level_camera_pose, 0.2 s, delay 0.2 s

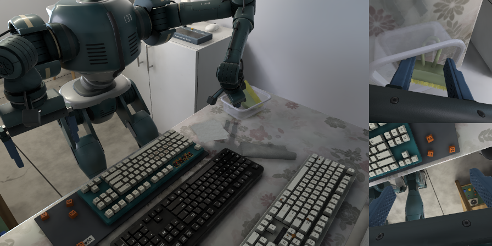R -297 402 454, 0 100 0, -75 0 -66, 110. L 186 544 884, 25 80 55, -40 -44 80, 42. Base. Camera 599, 0 59 81, 100 0 0
R426600364500600500425500434110 L546636471525580555460456580042 B500500500

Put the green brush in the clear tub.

L548641475525580555460456581042
